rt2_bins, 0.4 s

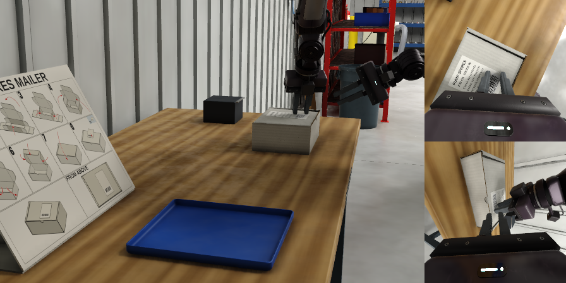R 399 -148 136, 87 17 -47, 46 9 88, 14. L 511 -149 93, 22 -36 -91, -85 -52 0, 22. Base. Camera -24 1467 400, 44 -87 -23, -89 -45 0

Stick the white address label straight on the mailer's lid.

0 128 128 128 128 128 128 222 128 132 135 128 128 128 204 128 128 128
